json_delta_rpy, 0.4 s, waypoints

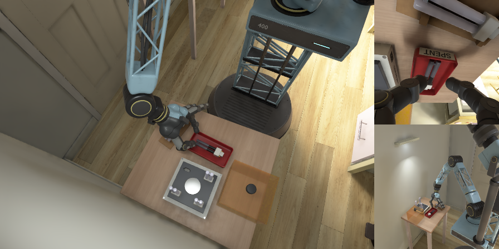R 608 -105 72, -20 48 -85, -96 -26 8, 29, tips 0 -27 176, 30 121 160, 0 25 178, -30 121 160. Camera 839 55 783, -33 -26 -91, -51 86 -6

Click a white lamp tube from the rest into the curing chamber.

{"arm": {"position": {"x": 5.7, "y": -37.6, "z": 3.0}, "rotation": {"roll": 5.8, "pitch": 0.6, "yaw": 31.7}, "thumb": {"thumb_x": 0.0, "thumb_y": 0.4, "thumb_z": -0.1}, "index": {"index_x": 0.0, "index_y": 2.8, "index_z": -2.4}, "middle": {"middle_x": 0.0, "middle_y": -0.6, "middle_z": -0.2}, "ring": {"ring_x": 0.0, "ring_y": 2.8, "ring_z": -2.4}}}
